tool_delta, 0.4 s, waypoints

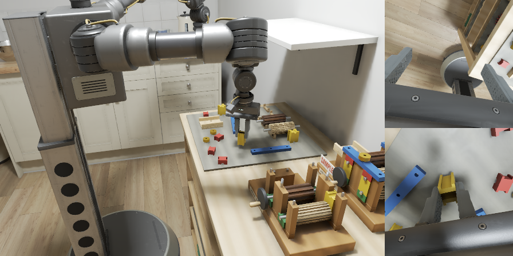R 156 508 917, 0 100 0, -92 0 40, 23. L 27 355 1436, 0 100 0, 31 0 -95, 110. Base. Camera 575, -2 46 89, 100 5 0

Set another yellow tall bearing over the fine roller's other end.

R635449429500501477477 L499500499500500500500 B500500500
